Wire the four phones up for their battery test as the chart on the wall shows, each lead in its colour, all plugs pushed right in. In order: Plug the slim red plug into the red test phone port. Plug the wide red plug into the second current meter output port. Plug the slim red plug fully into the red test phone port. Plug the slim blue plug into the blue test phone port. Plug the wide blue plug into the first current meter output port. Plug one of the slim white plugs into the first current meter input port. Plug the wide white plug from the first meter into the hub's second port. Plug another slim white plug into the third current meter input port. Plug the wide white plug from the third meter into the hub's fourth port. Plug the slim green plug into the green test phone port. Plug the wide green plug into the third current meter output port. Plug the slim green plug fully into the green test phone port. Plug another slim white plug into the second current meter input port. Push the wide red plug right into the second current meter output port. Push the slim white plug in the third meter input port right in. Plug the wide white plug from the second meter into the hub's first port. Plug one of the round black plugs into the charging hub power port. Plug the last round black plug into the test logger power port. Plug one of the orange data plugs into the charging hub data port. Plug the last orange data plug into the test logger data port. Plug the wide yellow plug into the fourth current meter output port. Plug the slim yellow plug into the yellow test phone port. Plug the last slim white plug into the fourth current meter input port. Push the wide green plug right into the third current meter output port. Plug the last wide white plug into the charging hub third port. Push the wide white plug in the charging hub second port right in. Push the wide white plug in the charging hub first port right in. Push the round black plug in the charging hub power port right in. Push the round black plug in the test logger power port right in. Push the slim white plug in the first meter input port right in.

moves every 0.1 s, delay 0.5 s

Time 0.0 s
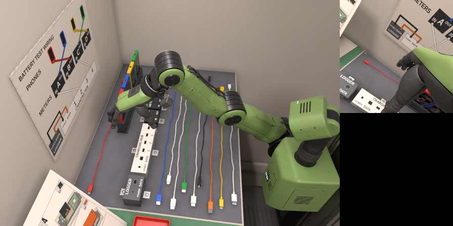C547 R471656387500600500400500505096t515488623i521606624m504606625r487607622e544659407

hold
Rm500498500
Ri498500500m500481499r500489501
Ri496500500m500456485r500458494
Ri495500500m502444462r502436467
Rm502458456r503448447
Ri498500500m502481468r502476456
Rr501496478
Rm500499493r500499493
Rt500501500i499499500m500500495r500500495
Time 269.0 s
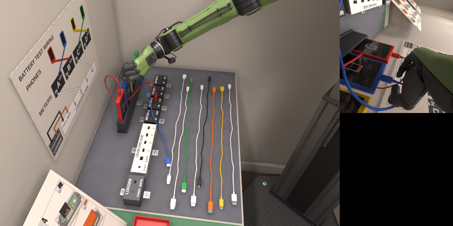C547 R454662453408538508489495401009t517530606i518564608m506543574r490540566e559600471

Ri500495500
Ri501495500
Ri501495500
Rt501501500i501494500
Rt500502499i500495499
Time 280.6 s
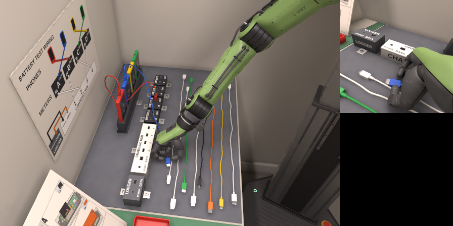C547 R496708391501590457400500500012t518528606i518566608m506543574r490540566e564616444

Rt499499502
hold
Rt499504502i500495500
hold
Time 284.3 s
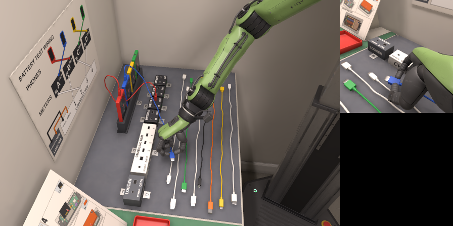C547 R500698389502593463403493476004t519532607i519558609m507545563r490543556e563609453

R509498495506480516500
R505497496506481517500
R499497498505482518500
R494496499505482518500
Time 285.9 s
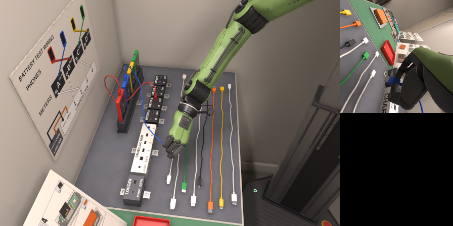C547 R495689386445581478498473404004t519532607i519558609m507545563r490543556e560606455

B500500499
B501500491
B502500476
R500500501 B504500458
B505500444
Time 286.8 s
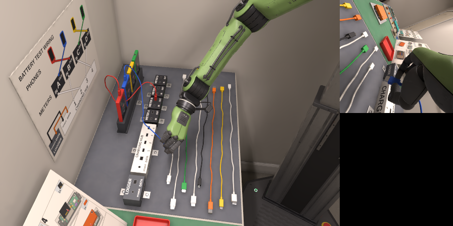C547 R494688392443580481495474404004t519532607i519558609m507545563r490543556e561606457

B504500451
B503500466
R500500499 B502500483
R500500498
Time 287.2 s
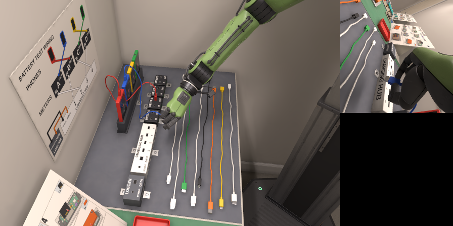C547 R493688419440580492476473407004t519532607i519558609m507545563r490543556e572606469

hold
hold
hold
hold
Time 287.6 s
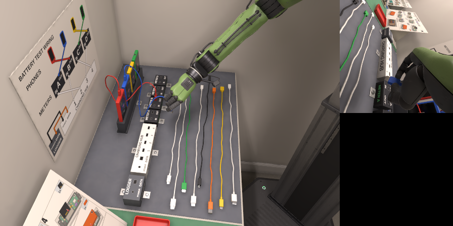C547 R497688438440580500464473410004t519532607i519558609m507545563r490543556e582606477

R496502498503499503500
R493505497507497507500
R494505497511493511500
R498503498513489514500
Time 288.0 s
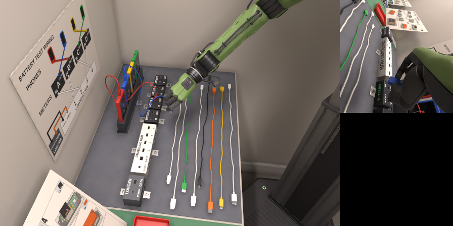C547 R496689437440580501464474410004t519532607i519558609m507545563r490543556e582606477

R502500501514487514500
R505498504515487514500
R503498507515487514500
R498499509514489514500
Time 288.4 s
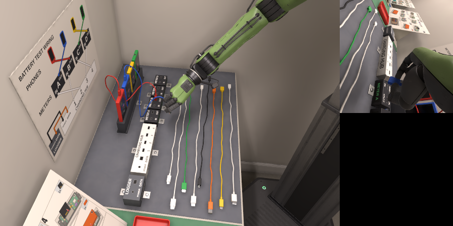C547 R494690437434575504469477408004t519532607i519558609m507545563r490543556e582608475

R491502509511495510500
R486505507506501505500
R490504503
R496502500501502500500
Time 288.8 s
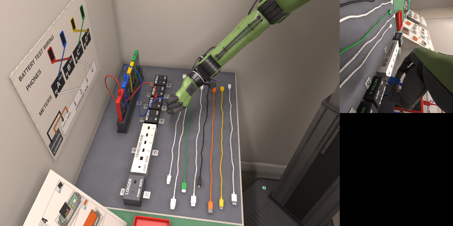C547 R495689438419559504490494401004t519532607i519558609m507545563r490543556e584609474

R500500500
R501499500500500500500
hold
R500500500
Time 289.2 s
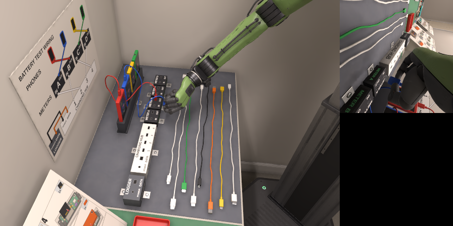C547 R491690441412548507496506400004t519532607i519558609m507545563r490543556e582610472

hold
hold
R494505500500502502500t502521488i504479485
R488510500500504504500t502521487
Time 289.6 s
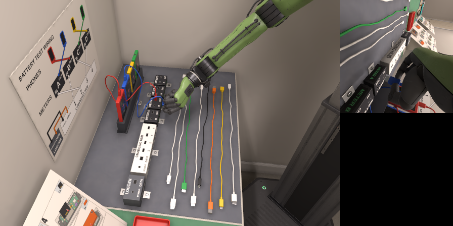C547 R490690441412548507495507400004t519532607i519558609m507545563r490543556e582611472

R487510500500504504500
R489508500500503503500
R490504500500503502500
R491502500500503501500
R491501501500502501500
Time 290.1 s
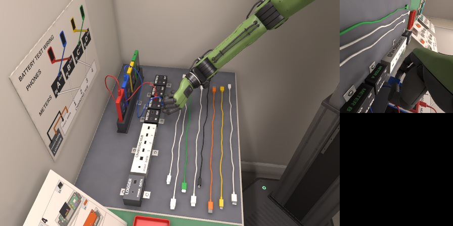C547 R489691441412546509493506400004t519532607i519558609m507545563r490543556e581612470

R490500501500502501500
R491500500500502501500
R494500501
hold
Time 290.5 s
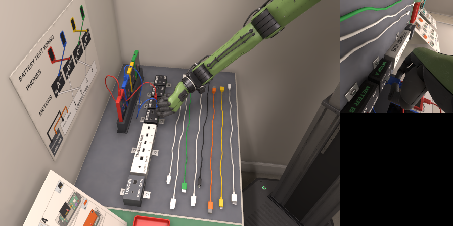C547 R484694442411543513488506401004t519533607i518558610m507545563r490543556e578616463

hold
hold
R500501499502500500500
R500501499504500500500
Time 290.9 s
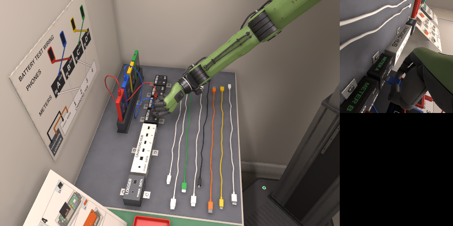C547 R480694442410541515485506401004t519533607i518558610m507545563r490543556e575617460

R500502499
hold
R499501499
R498501499500501500500
R498501499
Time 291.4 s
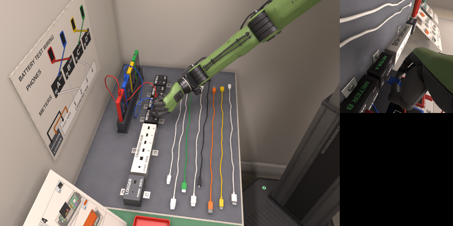C547 R480694442410541516485507401004t519533607i518558610m507545563r490543556e575617460

hold
R502501501500499500500
R505501502
hold
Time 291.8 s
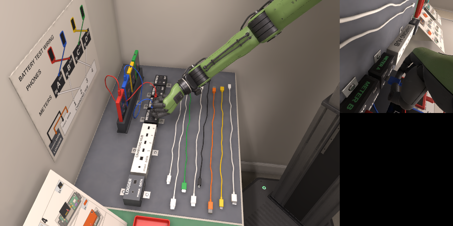C547 R480695442410541517485509402004t519533607i518558610m507545563r490543556e575617459

hold
R500501500
R498501499500501500500
R499502499
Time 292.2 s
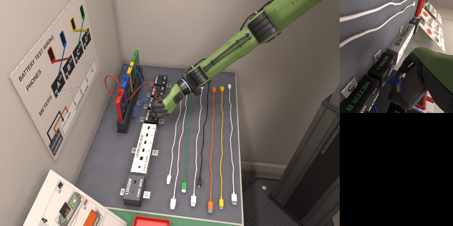C547 R479695442410540518485509402004t519533607i518558610m507545563r490543556e575618459

R500503500
hold
hold
hold
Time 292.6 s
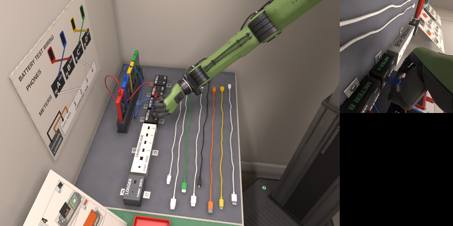C547 R480695442410540517485509401004t520533607i518559610m507545563r490543556e575617459

Rt502520488i505478484
hold
hold
R500503500
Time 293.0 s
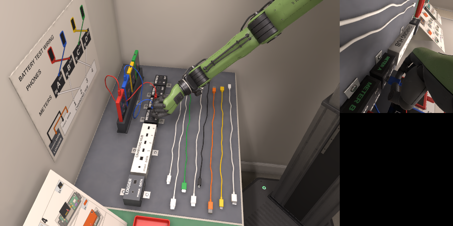C547 R480695442410540518485509402004t519533607i518558610m507545563r490543556e574618458

hold
R501504500500500500500
R501505501
R502505501
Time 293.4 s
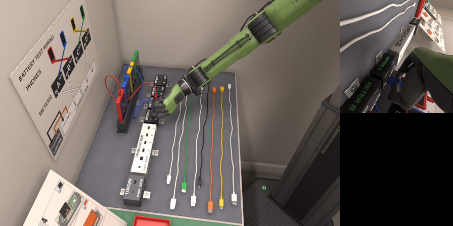C547 R480695442410540518484509402004t519533607i518558609m507545563r490543556e574618458

R503505501
R503506502
R502506502
R499506502501501501500
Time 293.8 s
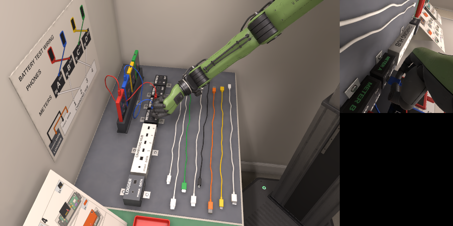C547 R480695442410540518484509402004t519533607i518559610m507545563r490543556e574618458

R497506503
R498506504
R500506503500501500500
R502506503
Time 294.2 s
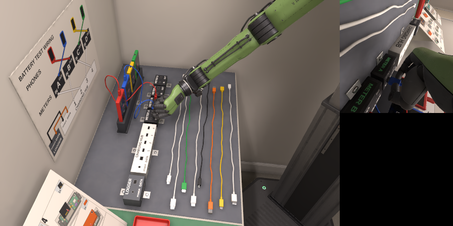C547 R480696442410540518485509402004t519533607i518559610m507545563r490543556e574618457

R504506503
R503506503501500500500
R501506503
hold
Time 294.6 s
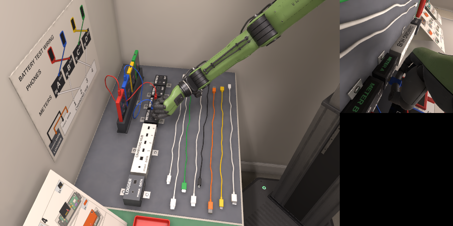C547 R480696442409538518484509402004t519533607i518559609m507545563r490543556e573619456

R501506503
hold
hold
R499501501500500500500
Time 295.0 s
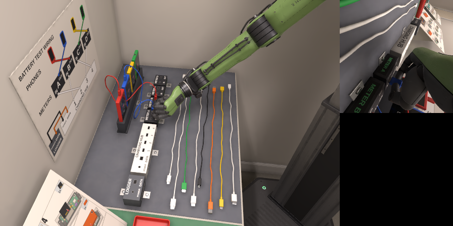C547 R480697442409538518484508402004t518533607i518559609m507545563r490543556e573619455

hold
hold
hold
R499500500
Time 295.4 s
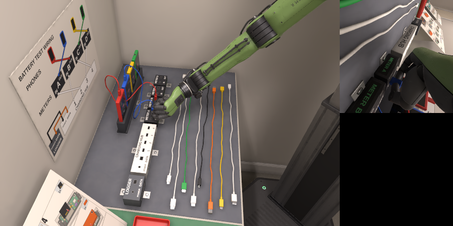C547 R480697442409537518484509402004t519533607i518559610m507545563r490543556e573619454

hold
hold
hold
hold
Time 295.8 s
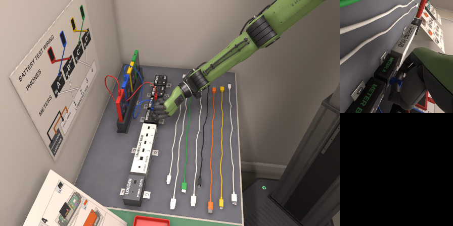C547 R480697442409537518484508402004t519533607i518559610m507545563r490543556e573619455

hold
hold
hold
hold
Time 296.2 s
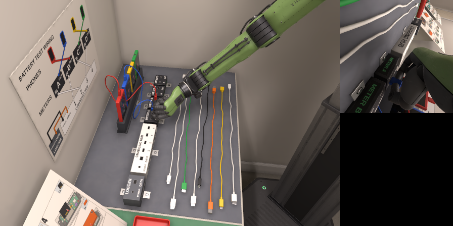C547 R480697442409538518484509402004t519533607i518559610m507545563r490543556e573619455

Rt501512494i503487492
Rt500501500i500498500
Rt500498500i499501500
Rt500497500i497503500
Rt501495501i499504499
R500500500t500495501i499507499m500499502r500499502
Rt499499499i499506498m500499506r500499505
Rt499501499i500503499r500499505
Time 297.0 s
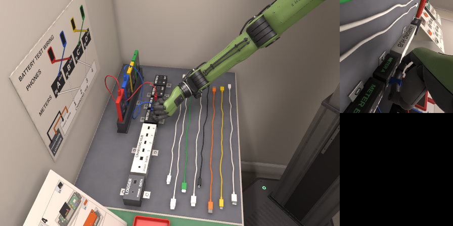C547 R480697442409537518484508402004t519533607i521559610m507545563r490543556e573619455

Rt499502499i500499499m500500506r500499505
Rm500500505r500499505
R501501500m500500505r500499504
R502503502r500499503
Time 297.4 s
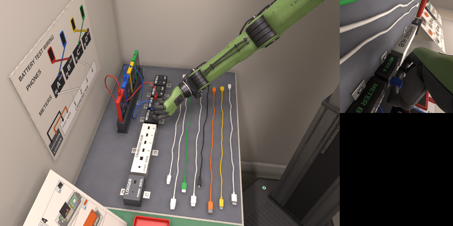C547 R480698443409538518484509402011t519528608i518563609m507544564r490543556e573619455

R502501503r500499502
R501494501500499499500
R498488500500498499500
R494486499
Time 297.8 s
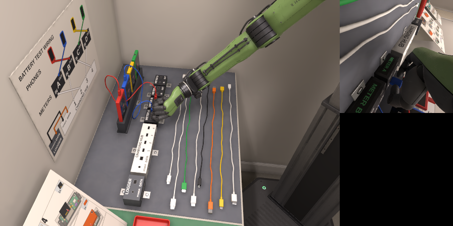C547 R480697442409538518484509402011t518529606i517565608m507543571r490541563e573619455

R494489498
hold
R499499500500500500500
R500500500
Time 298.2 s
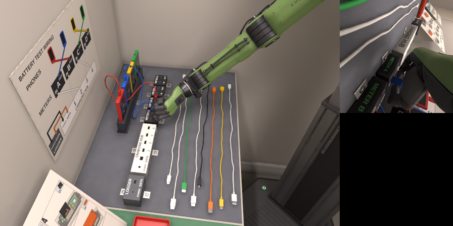C547 R480697443409538518485509402010t518529606i517565608m507543574r490540566e573619456

hold
Rt500505500i501495500
hold
Ri501495500
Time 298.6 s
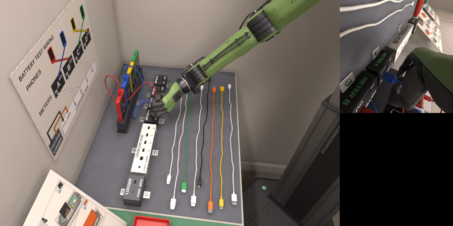C547 R478693442409538516486509401010t518529606i517565608m507543574r490540566e574617459

Ri501495500
Ri500495500
Rt500501500i500495500
Rt500503500i500495500
Rt500503500i501495500
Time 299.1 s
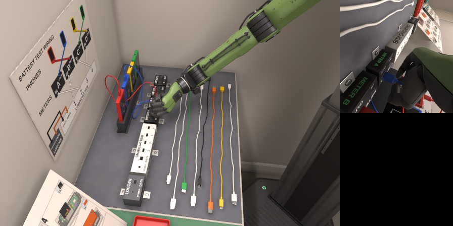C547 R478693443409538516486509401005t518532607i518562608m507543574r490540566e574617459

Rt500504500
Rt500501499i501497499
Rt500506496i501493495m500500498r500500498
Rt501511493i502488492m500500497r500500497
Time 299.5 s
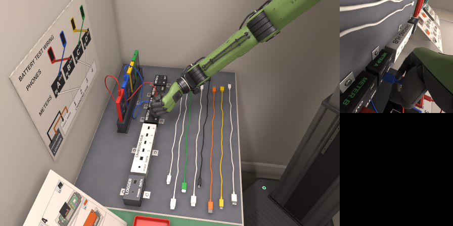C547 R478693443409538516486509401000t518534606i519556608m507543574r490540566e574617459

Rt501513492i502487491m500500497
Rt501509496i502491495m500500497r500500497
Rt501509495i502490494m500500497r500500497
Rt501511495i502489494m500500497
